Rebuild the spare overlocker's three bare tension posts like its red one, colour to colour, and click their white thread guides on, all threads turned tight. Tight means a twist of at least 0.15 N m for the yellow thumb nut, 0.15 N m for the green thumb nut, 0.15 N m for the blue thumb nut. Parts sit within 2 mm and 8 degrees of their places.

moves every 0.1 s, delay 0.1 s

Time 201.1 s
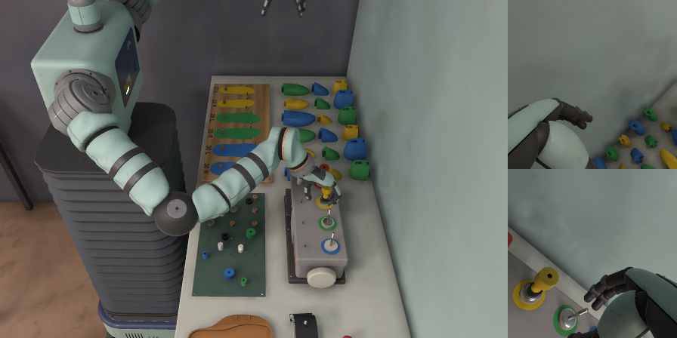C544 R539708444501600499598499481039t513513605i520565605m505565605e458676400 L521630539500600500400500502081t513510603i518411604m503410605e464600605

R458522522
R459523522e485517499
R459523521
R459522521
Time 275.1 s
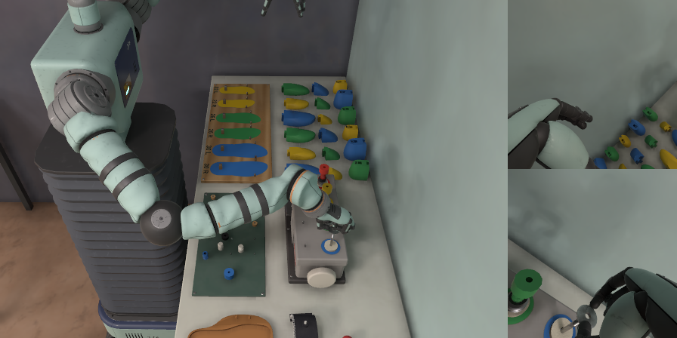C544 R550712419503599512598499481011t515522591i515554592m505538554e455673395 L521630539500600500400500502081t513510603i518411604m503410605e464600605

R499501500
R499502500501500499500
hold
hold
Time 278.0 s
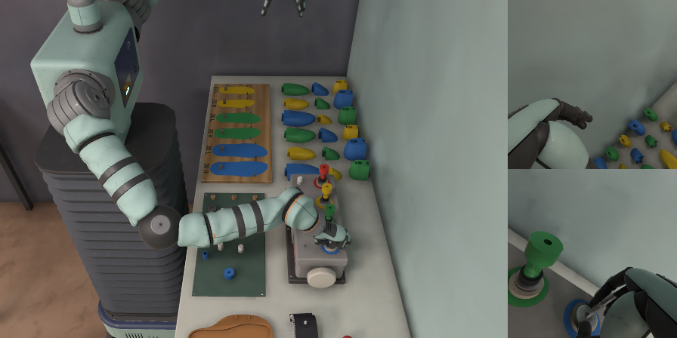C544 R550726419506599515598497481011t514522591i515554592m505538554e453679398 L521630539500600500400500502081t513510603i518411604m503410605e464600605

Rt500497500i500502500
R499498501t500496500i499505500m500500501
R499496501t500495500i499508500m500499504
R499492500t499497500m500499506
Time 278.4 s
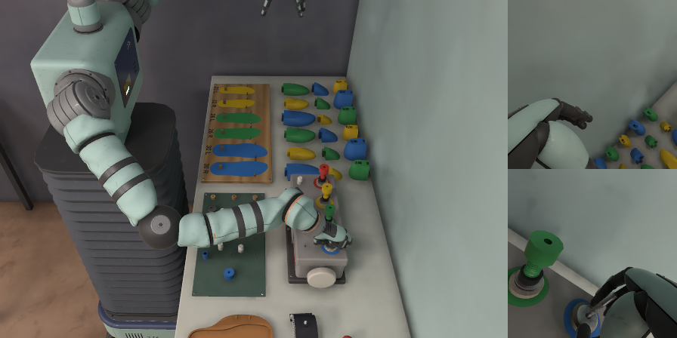C544 R550726419506599515598497481018t514518591i514559592m505537555e453679398 L521630539500600500400500502081t513510603i518411604m503410605e464600605

R499485500i499503499m500499506
R498478501m500500504
R498466501i500500499m500500503
R496457500
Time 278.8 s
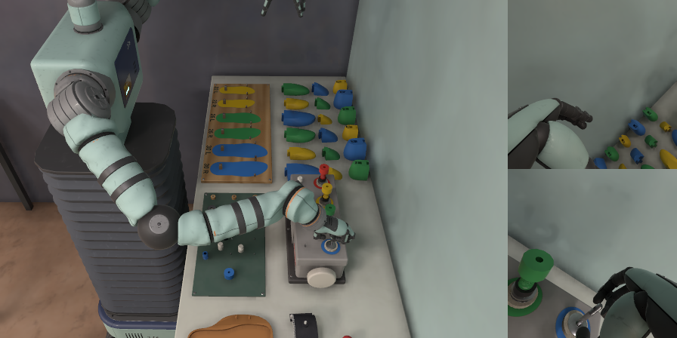C544 R550717419506599515598497481020t513516591i514562591m505536561e453676395 L521630539500600500400500502081t513510603i518411604m503410605e464600605

R484460501497500501500
R473468502493500503500
R472480502490500504500
R477491502490500504500
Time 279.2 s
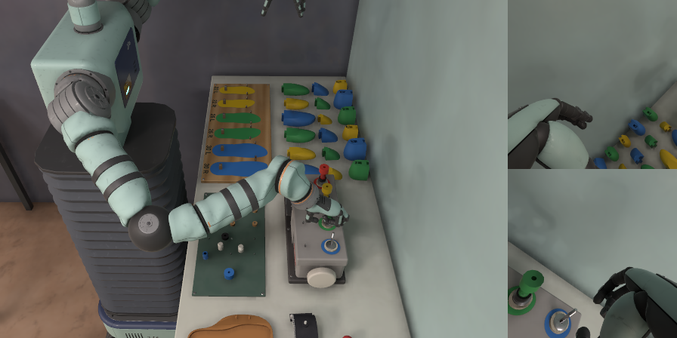C544 R541703419503600505598498481020t513516591i514562591m505536562e450670389 L521630539500600500400500502081t513510603i518411604m503410605e464600605

R486497502494500503500
R495499501
R499499501499500501500
hold
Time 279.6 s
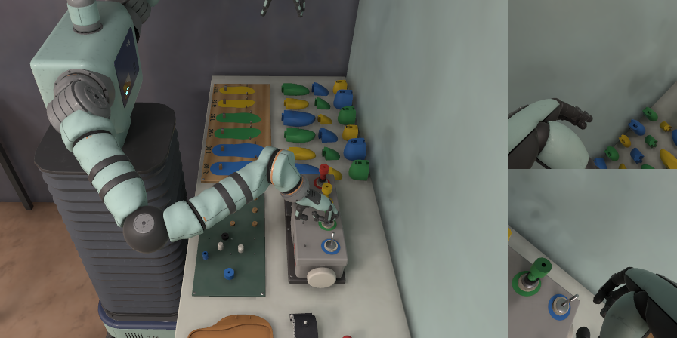C544 R537703420500600500598500481020t513516591i514562591m505536562e449669388 L521630539500600500400500502081t513510603i518411604m503410605e464600605

R499499500
hold
Rt501499503i500503505m500500504
Rt501492510i501511512m499504519
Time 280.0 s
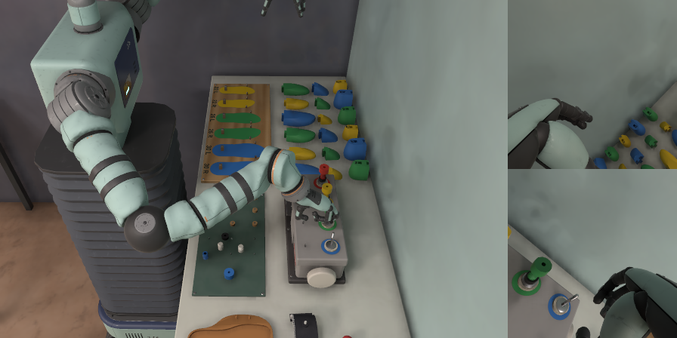C544 R537703420500600499598500481021t513516591i514563592m505536563e449669388 L521630539500600500400500502081t513510603i518411604m503410605e464600605

Rt502481513i502521513m499521536
Rt501477509i503522507m500541536
R499498501t499482503i504512502m501544524
Rt498490500i504506500m501536509
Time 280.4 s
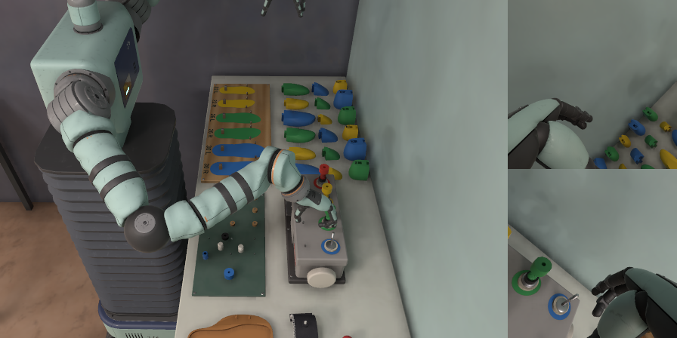C544 R537703420500600499598500481071t515494604i516587605m505570604e450669388 L521630539500600500400500502081t513510603i518411604m503410605e464600605

Rt498495499i504502500m501520501
hold
hold
R490503507500497500500t500506501i500497501m500497500
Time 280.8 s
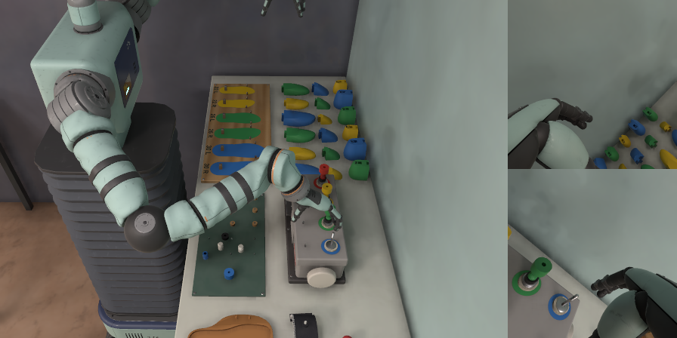C544 R537703420500600499598500481081t513490603i520589604m505590605e450669388 L521630539500600500400500502081t513510603i518411604m503410605e464600605

R480508515500494500500t500512501i500492501m500491500
R470513523500492500500t500516501i500488501m500488500
R463517529501490500500t500513500i500489500m500488500
R460519531501489500500t500512500i500490499m500488500
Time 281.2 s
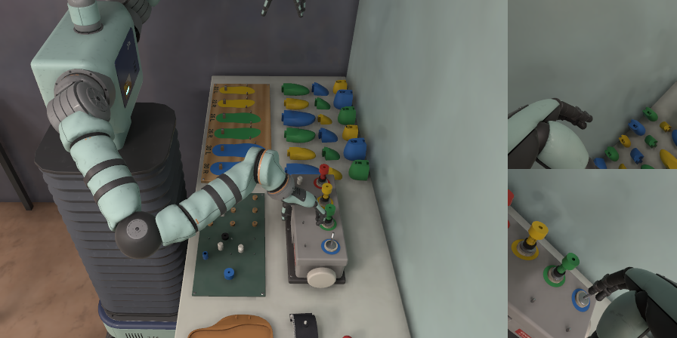C544 R526709429500600500600500493060t513505604i520577606m505578605e443672386 L521630539500600500400500502081t513510603i518411604m503410605e464600605

R458519532500488500500t500507500i500490500m500488500
R458520532500487501500t500506500i500501500m500499500
R459520532500487501500t500509499i500499500m500499499
R459520532500487501500t500502500i500495500m500496500
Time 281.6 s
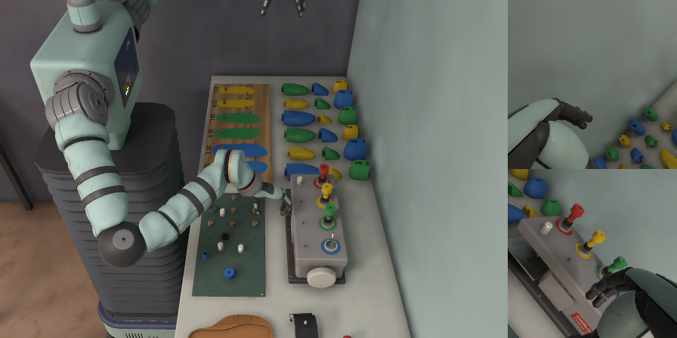C544 R508719443500600499599500512046t513513604i520572606m505571605e435678385 L521630539500600500400500502081t513510603i518411604m503410605e464600605

R459519531501487501500i500496500m500495500
R459519531501487500500i500495500m500495501
R459520532500487500500t500502500i500499500m500499500
R459520532500488501500t500507499i500497499m500498499e488516508
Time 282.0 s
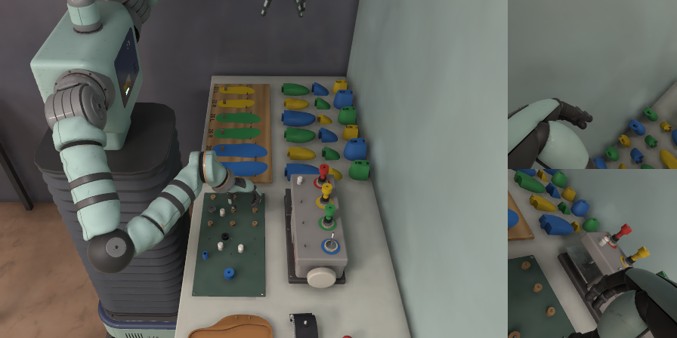C544 R490728457501600499595500531039t513514604i520566606m505566605e427686387 L521630539500600500400500502081t513510603i518411604m503410605e464600605

R460521531500489501500t500499500i500499500m500499500
R462525529500490500500i500499500
R465528526501491500500
R475526519501494500500
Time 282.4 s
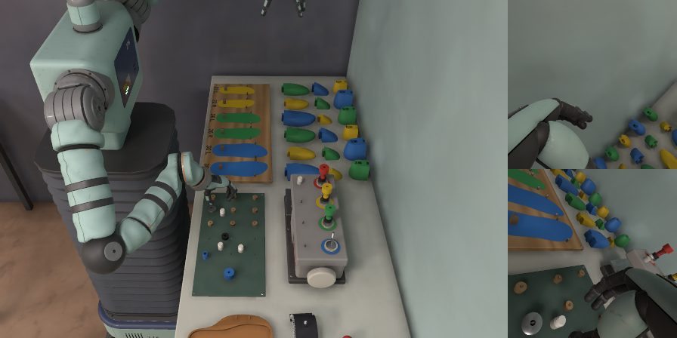C544 R473739470500600500589500546038t513514604i520565605m505565605e420694392 L521630539500600500400500502081t513510603i518411604m503410605e464600605

R486522510500496500500
R494513504
R498503501
hold
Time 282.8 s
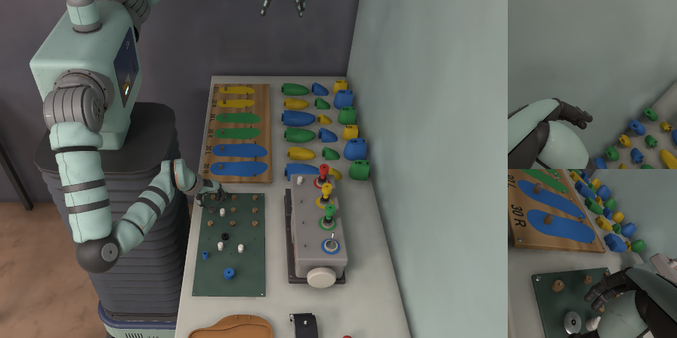C544 R470746473500600500587500549039t513513604i520565605m505565605e417697395 L521630539500600500400500502081t513510603i518411604m503410605e464600605

hold
hold
hold
R499510500t500505500i500495500m500495500
R500520500
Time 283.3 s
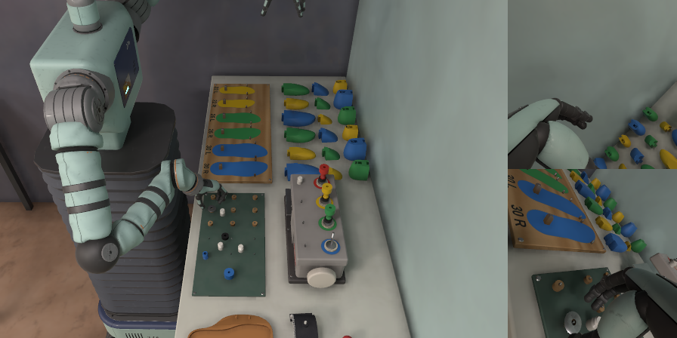C544 R470748473500600500587500549037t513514604i520564605m505564605e417697395 L521630539500600500400500502081t513510603i518411604m503410605e464600605

R499514500i500495500m500495500
R499503500t500504500i500495500m500495500
Rt500504500i500495500m500495500
Rt500504500i500495500m500495500
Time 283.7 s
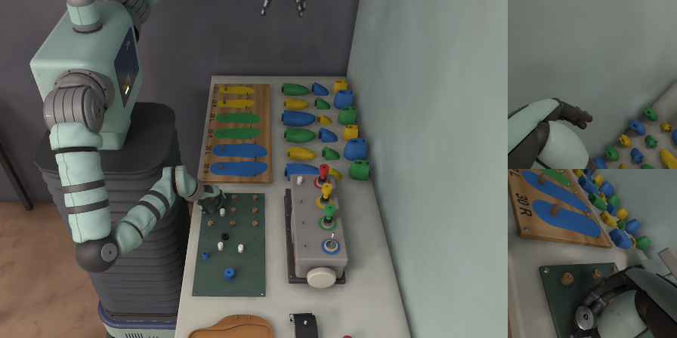C544 R470752473500600500587500549025t513519604i520557605m505557605e416698396 L521630539500600500400500502081t513510603i518411604m503410605e464600605

Rt500504500i500495500m500495500
R499496500t500504500i500495500m500495500
R499486500t500499500m500499500
R502475499t500504499i500498499m500498499
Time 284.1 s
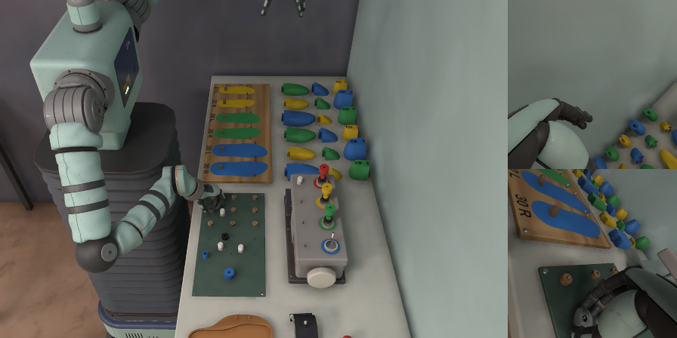C544 R470749473500600500587500549020t513520605i520553606m505554606e416698395 L521630539500600500400500502081t513510603i518411604m503410605e464600605

R513468491500501501500t501508498i499498499m500497498e518486489
R526465482500502501500
R536468476500502500500t501509498i499497499m500496498
R540472474500502500500
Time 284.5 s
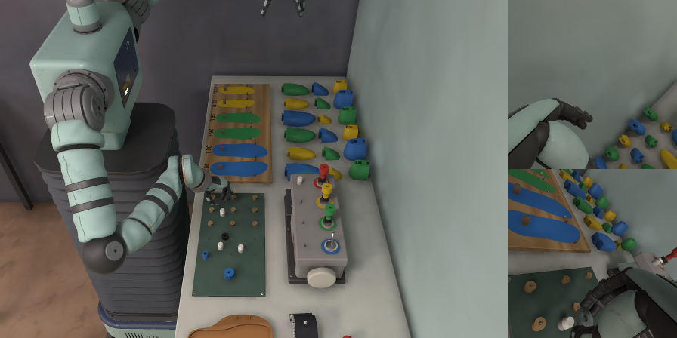C544 R480735466500600500588500547019t513522604i520553605m505554605e425689389 L521630539500600500400500502081t513510603i518411604m503410605e464600605

R541475473500502500500t500508499m500496499
R541477472500503499500
R541477472500503499500
R542476472500503500500
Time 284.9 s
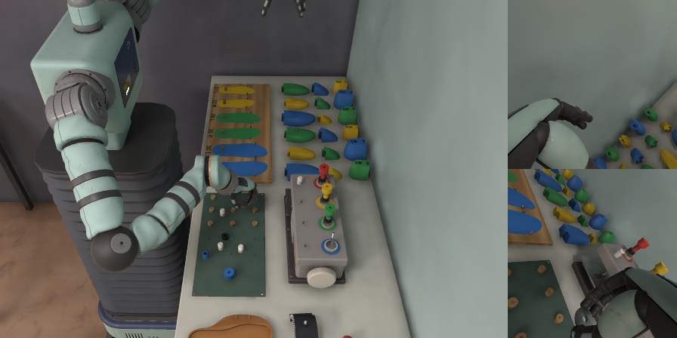C544 R499725453500600500590500543019t513522605i520553605m506554606e434677384 L521630539500600500400500502081t513510603i518411604m503410605e464600605

R542476473499503499500
R541477473499503499500
R542477472500503500500
R542478472500504500500
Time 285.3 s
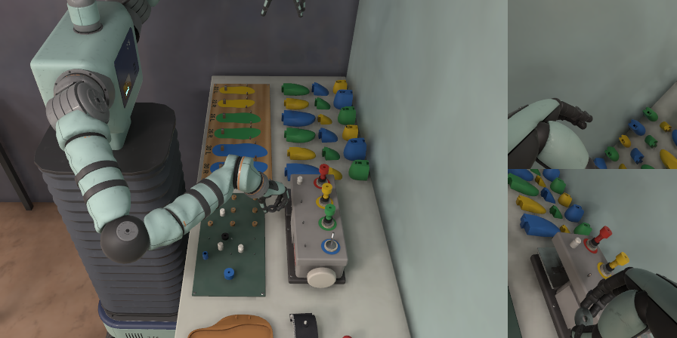C544 R518715440499600500592501539019t513522605i520553605m506554606e442667383 L521630539500600500400500502081t513510603i518411604m503410605e464600605

R542480472
R542483472500503499500
R543488472500503499500
R542492472499503499500
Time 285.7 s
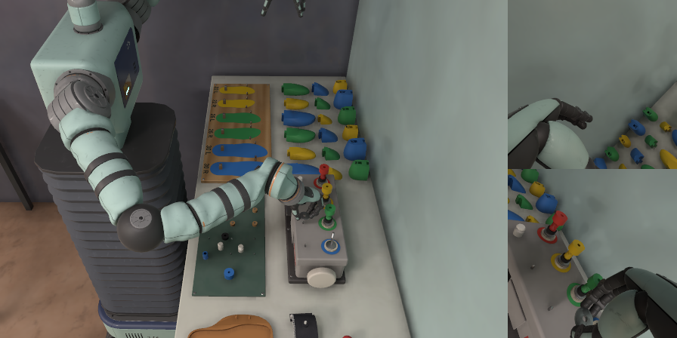C544 R538709428499600501594500535019t513522605i520553605m506554606e450663387 L521630539500600500400500502081t513510603i518411604m503410605e464600605

R535497477
R525501484499502499500
R512501492
hold
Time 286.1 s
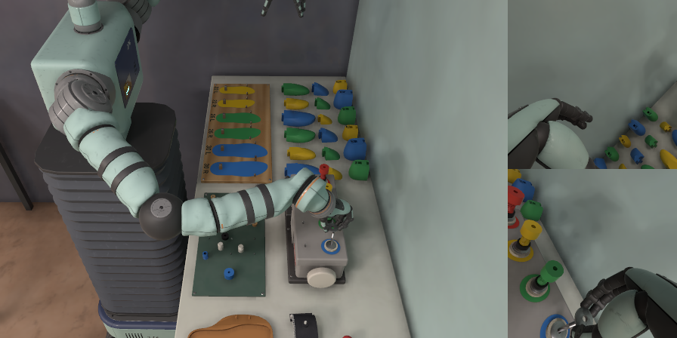C544 R550708420500600500595500532019t513522605i520553605m506554606e457663392 L521630539500600500400500502081t513510603i518411604m503410605e464600605

hold
hold
hold
hold
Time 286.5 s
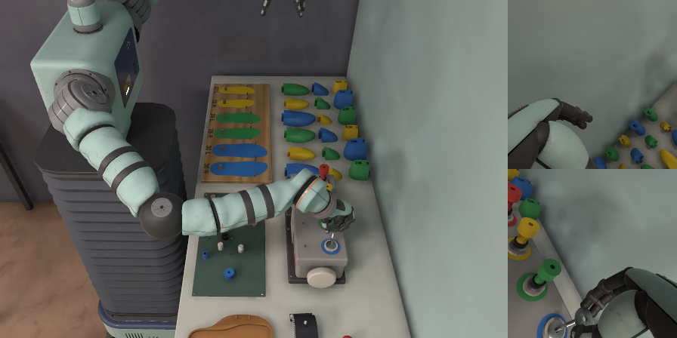C544 R550708420500600500595500532019t513522605i520553605m506554606e457663392 L520630539500600500400500502081t513510603i518411604m503410605e464600605

hold
R499499501
R499499501
hold
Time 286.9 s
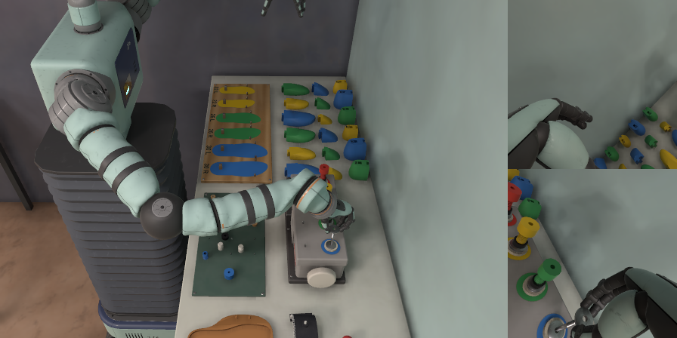C544 R550709420500600500595500532019t513522605i520553605m506554606e457663392 L521630539500600500400500502081t513510603i518411604m503410605e464600605

hold
R499503501
R500508501
R500508501
R499505501
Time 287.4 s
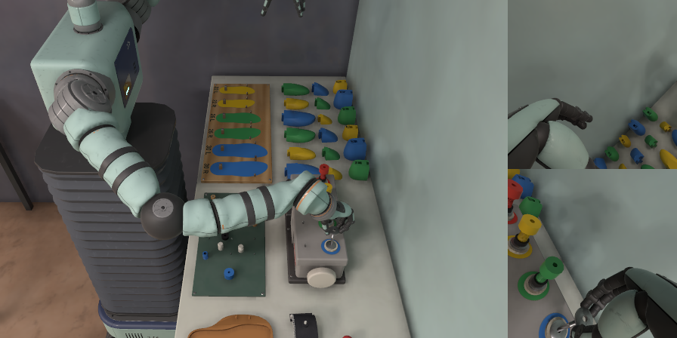C544 R550712420500600500595500532019t513522605i520553605m506554606e458665393 L521630539500600500400500502081t513510603i518411604m503410605e464600605

R498504501
R499505500
R499508500
R499511501
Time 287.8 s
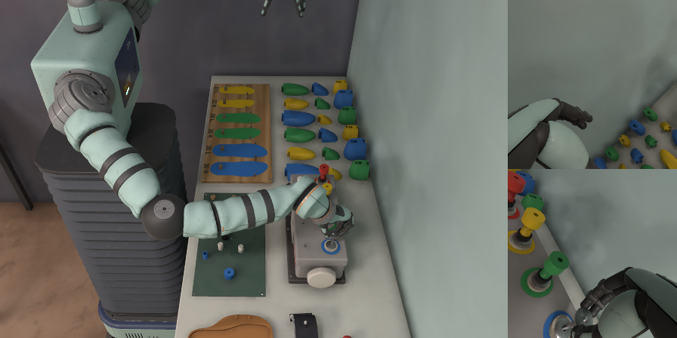C544 R550714420500600500595500532019t513522605i520553605m506554606e457667394 L521630539500600500400500502081t513510603i518411604m503410605e464600605

R499513501
R498514500
R499513500t499506498i500497499m500496499
R499509501t500503499i500498500
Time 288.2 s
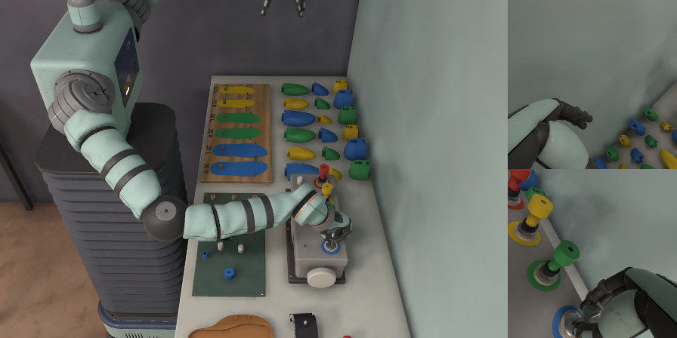C544 R550721420500600500595500532010t513528604i519550604m505550604e457670395 L521630539500600500400500502081t513510603i518411604m503410605e464600605

R498504501i500498500
hold
Rt501502500m500499500
R500500500500500501500i500498500
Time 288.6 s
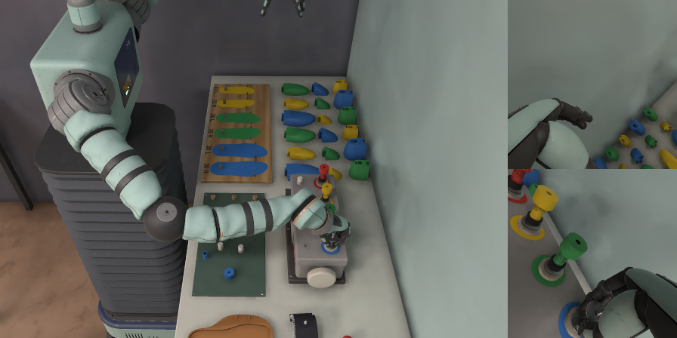C544 R550723420500600500595500532006t512530603i519549605m505548604e457670396 L520630539500600500400500502081t513510603i518411604m503410605e464600605

hold
Rm500499500
R499501501t500502500
Rt500501500i500499500
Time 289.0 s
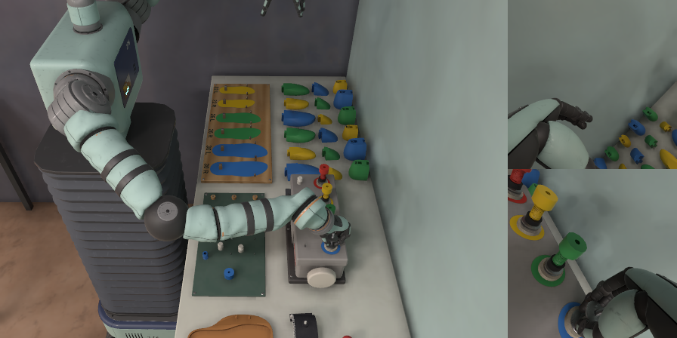C544 R550723420500600500595500532006t513529603i520548605m505547604e458670396 L521630539500600500400500502081t513510603i518411604m503410605e464600605

Rt500499500i500501500m500501500
R499502500t500498500i500502500m500502500
Rt500497500i500503500m500503500
Rt500496500i500504500m500504500
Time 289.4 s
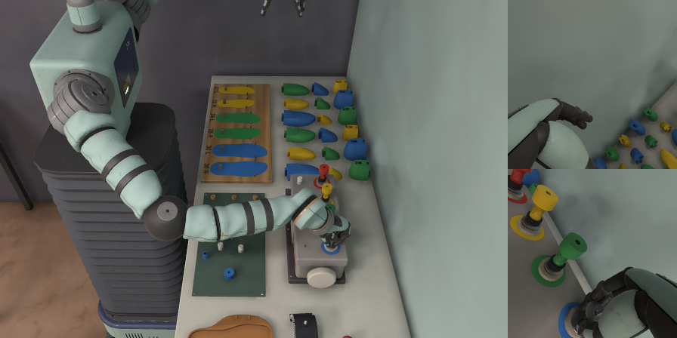C544 R550723420500600500595500532006t513529603i520549605m505548604e458670396 L520630539500600500400500502081t513510603i518411604m503410605e464600605

R499501500t500492501i500509500m500509501
R499498500t500485502i500511500m500516501
R498495500t500482502m500517501
R498486500t500487501m500509500
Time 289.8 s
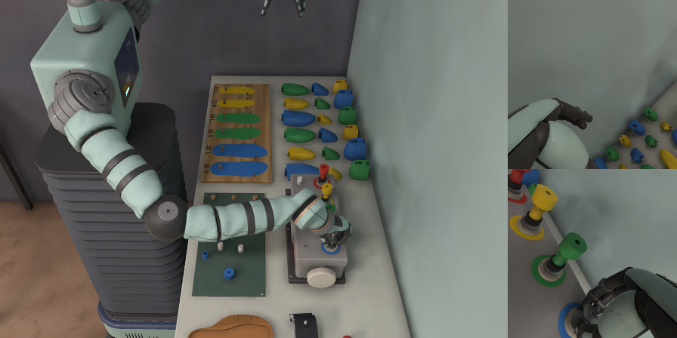C544 R550723420499600500595501532026t512520604i520559605m505559605e458670396 L521630539500600500400500502081t513510603i518411604m503410605e464600605

R498475501t500497500i500503500m500501500
R496464503500499499500t500503500
R490460504
R475478510500497500500
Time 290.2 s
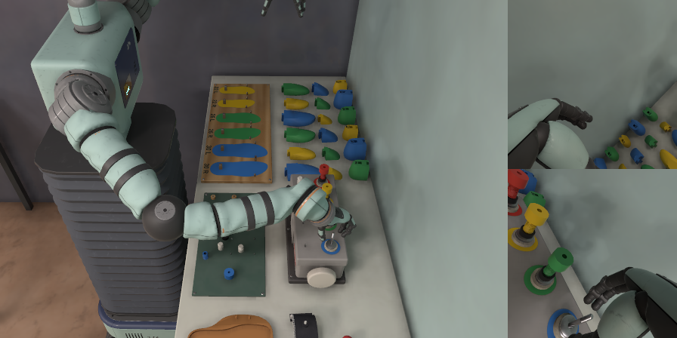C544 R549711420500600500594500533036t513514604i520563605m505564605e456664391 L521630539500600500400500502081t513510603i518411604m503410605e464600605

R461500516500495501500
R455514518500493501500
R455519518501492500500
R455520517501492501500
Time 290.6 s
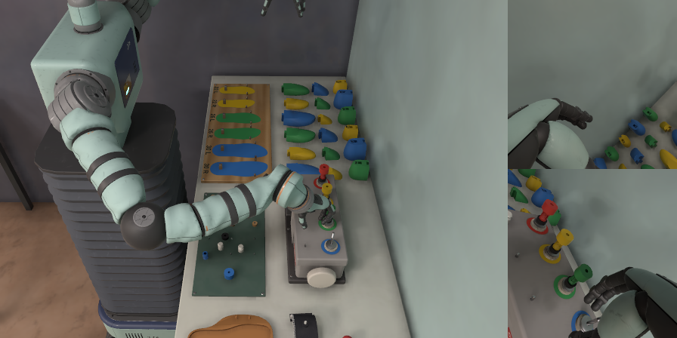C544 R533712427500600499591500541034t513516604i520563605m505563605e445665383 L521630539500600500400500502081t513510603i518411604m503410605e464600605

R456521517500491501500
R456522518500491501500
R456521518501491501500
R456521518501490500500
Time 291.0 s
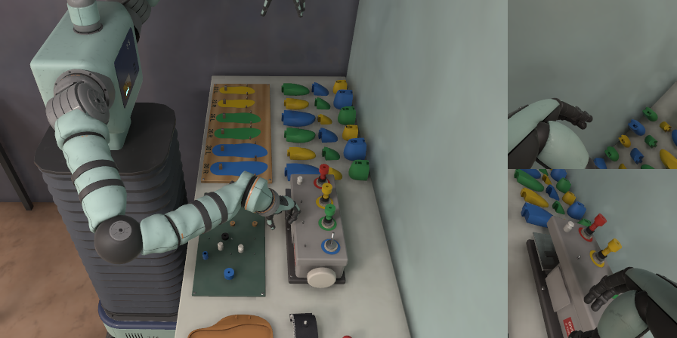C544 R514722434500600499585500552034t513516604i520563605m505563605e434668379 L521630539500600500400500502081t513510603i518411604m503410605e464600605

R456521518500491500500
R456521517500492501500
R457522517500492501500
R460526516500492500500
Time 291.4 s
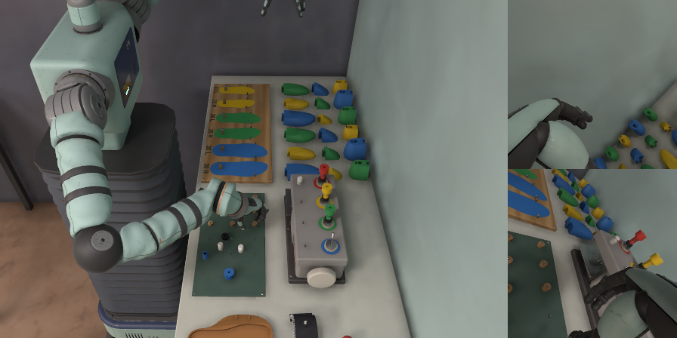C544 R495732442500600499578500563034t513516604i520563605m505563605e424672378 L521630539500600500400500502081t513510603i518411604m503410605e464600605

R465528514500494500500
R475526510500496501500
R486521506
R494511503500499500500
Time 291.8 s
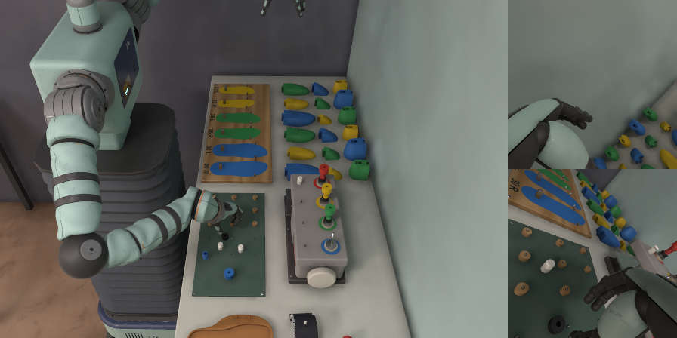C544 R482744447500600499572501569034t513516604i520563605m505563605e418679380 L521630539500600500400500502081t513510603i518411604m503410605e464600605

hold
hold
hold
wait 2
R500511500t500504500i500496500m500496500
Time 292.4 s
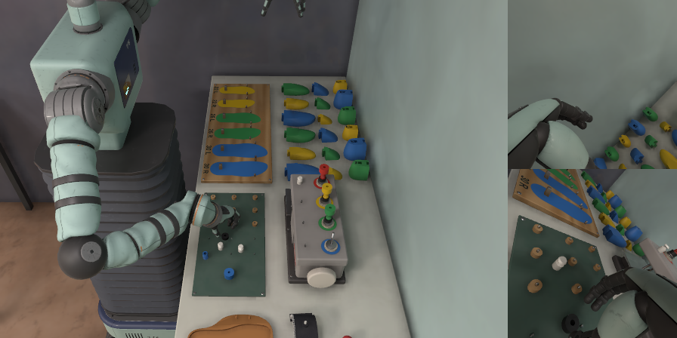C544 R481746448500600499572501569034t513516604i520563605m505563605e417679380 L521630539500600500400500502081t513510603i518411604m503410605e464600605

R500522500
R499515501t500504500
R499504501t500504500i500496500m500496500
Rt500504500
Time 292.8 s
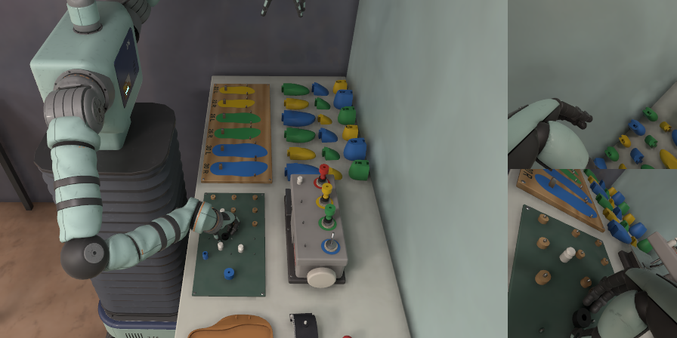C544 R481752448500600500572501569027t513520604i520559605m505559605e417683382 L521630539500600500400500502081t513510603i518411604m503410605e464600605

Ri500497500m500496500
Rt500504500i500497500m500496500
R499497500t500504500i500497501m500496501
R499488501t500504500i500497501m500496501
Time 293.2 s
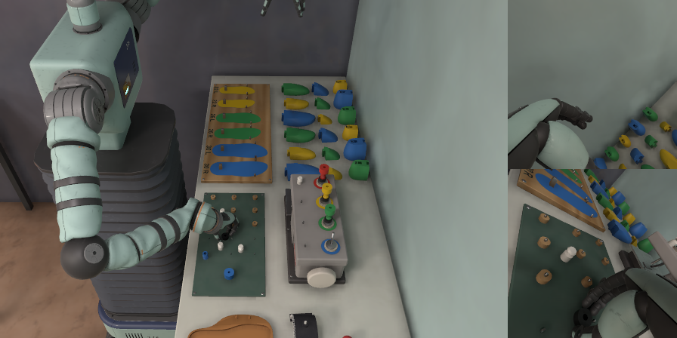C544 R481752448500600499572501569019t513523604i520555605m505555605e417682382 L521630539500600500400500502081t513510603i518411604m503410605e464600605

R501477500t500504500i500496500m500496500
R512467496501502500500t500499500i500494500m500494500
R523462491500504500500t500503499i500497499m500498499
R531464487500505500500t500507498i500497499m500498499
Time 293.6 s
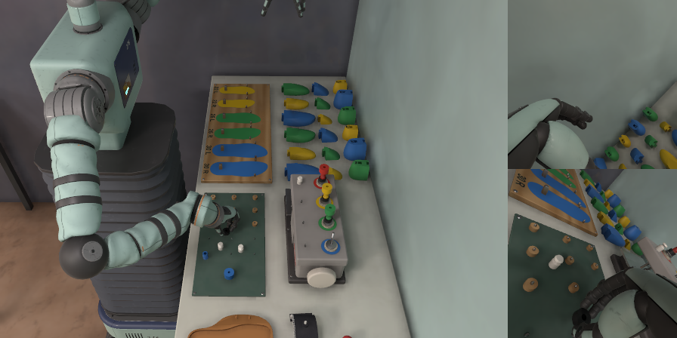C544 R485741446500600500573500568016t513523605i520552606m505551606e421675379 L521630539500600500400500502081t513510603i518411604m503410605e464600605

R537468485500506500500
R540471485500507500500t501509498i500497499m500498499
R541471484500508500500m500497499
R540471484500509499500t501507499
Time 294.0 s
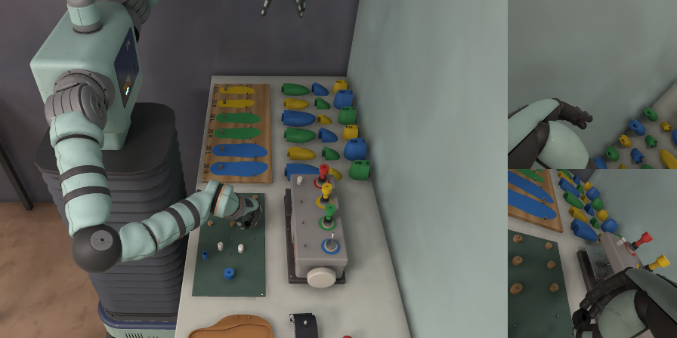C544 R502728439499600500580501560014t513525604i520552606m506552606e431668378 L521630539500600500400500502081t513510603i518411604m503410605e464600605

R540472484500509499500
R541472484500509500500
R541473484500508500500
R542476483499508499500
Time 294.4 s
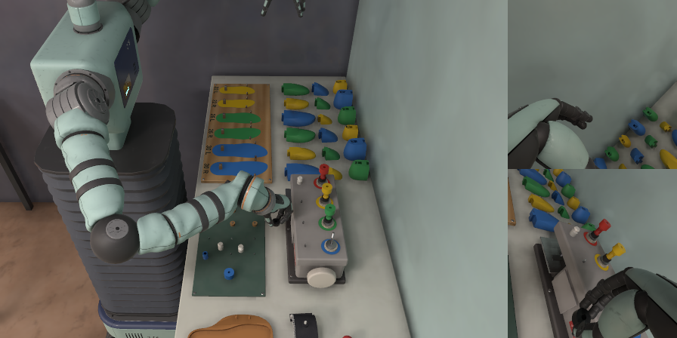C544 R520716432499600500587501549014t513525605i521552606m506551606e441663381 L521630539500600500400500502081t513510603i518411604m503410605e464600605

R543480483499509499500
R545485483500508499500
R543491483499507499500
R535496486499506499500
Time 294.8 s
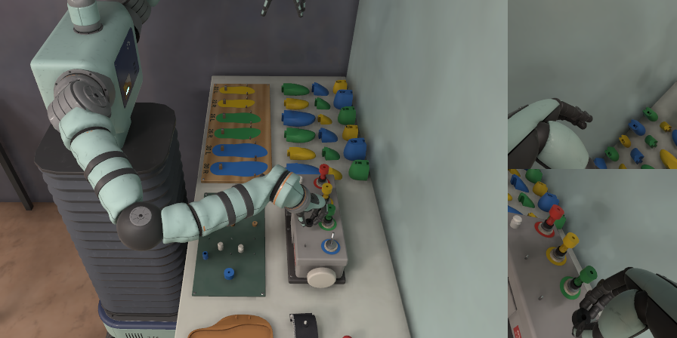C544 R540709424499600501592500538014t513525605i521552606m506551606e453662388 L521630539500600500400500502081t513510603i518411604m503410605e464600605

R524500490499505499500
R512500495
hold
hold
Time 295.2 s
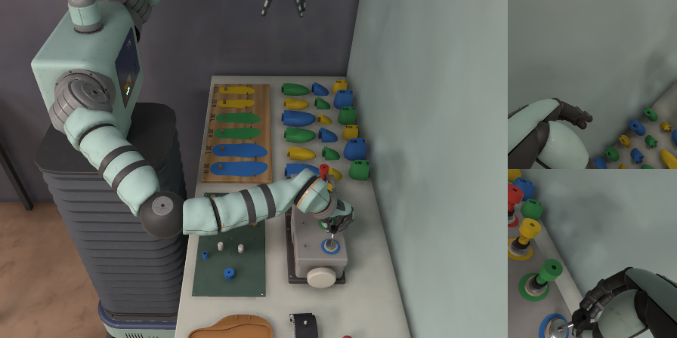C544 R550709420499600500594501533014t513525605i521552606m506551606e458662392 L521630539500600500400500502081t513510603i518411604m503410605e464600605

hold
hold
hold
R500501500
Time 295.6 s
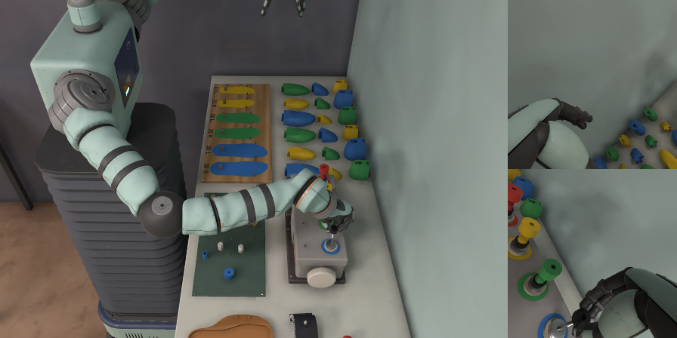C544 R550709420500600500594500533014t513525605i521552606m506551606e457662392 L521630539500600500400500502081t513510603i518411604m503410605e464600605

R500503499
R500504500
R499503501t502507498i499496499
R498504501
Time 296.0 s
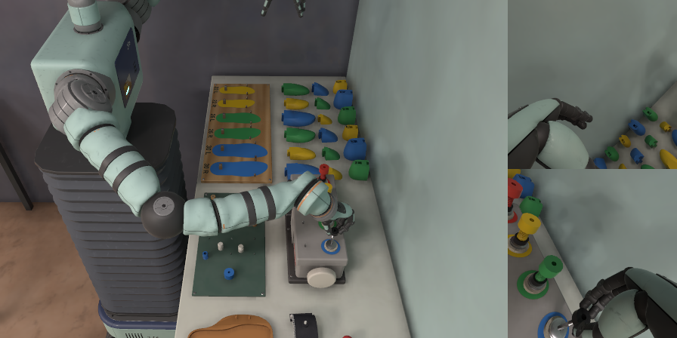C544 R550711419500600500594500533014t513525605i521552606m506551606e458663392 L521630539500600500400500502081t513510603i518411604m503410605e464600605

R499506501
R499511500
R499517500
R499518501
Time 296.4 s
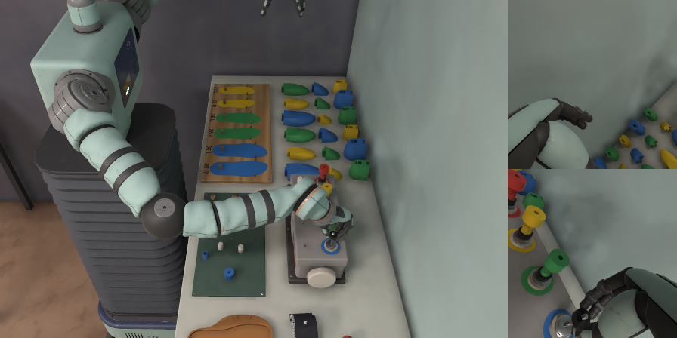C544 R550716419500600500594500533014t514525605i520552606m506551605e458666394 L521630539500600500400500502081t513510603i518411604m503410605e464600605

R499514501
R499508500
hold
hold
